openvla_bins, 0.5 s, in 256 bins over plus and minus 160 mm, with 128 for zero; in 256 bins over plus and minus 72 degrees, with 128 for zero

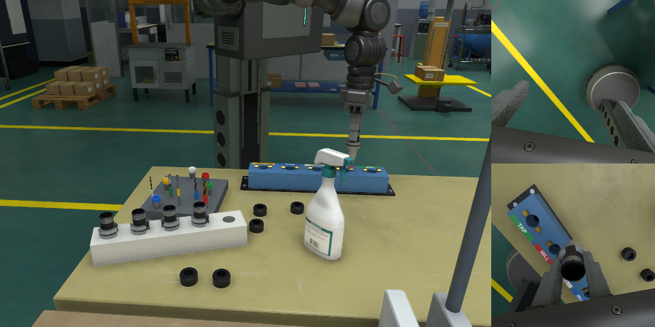R 279 -75 988, -1 92 39, -42 35 -84, 27. L 690 -520 1371, 0 92 40, -79 24 -56, 110. Base. Camera 503, 0 -92 -39

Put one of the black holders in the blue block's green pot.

179 124 161 128 101 116 37 128 128 128 128 128 128 255 128 128 128
